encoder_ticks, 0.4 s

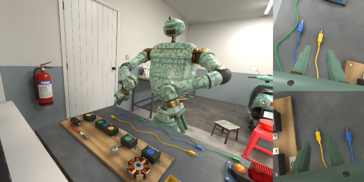R joints 69 8 -84 64 97 -135 13, 518 -143 114, 3 -53 -85, -100 -5 0, 31. L joints 72 36 -90 82 97 -123 5, 495 319 110, -3 52 -85, 100 4 -1, 31. Torso joints 382. Base. Camera 1084 470 423, -76 -60 -24, -63 77 7
2835,2134,1092,2771,3156,509,2198,31,2865,2453,1021,2984,3147,645,2106,31,382,0,0,2048

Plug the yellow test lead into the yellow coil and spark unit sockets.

2867,2155,1069,2824,3206,487,2249,31,2892,2472,1013,3026,3168,626,2137,31,343,0,0,2048
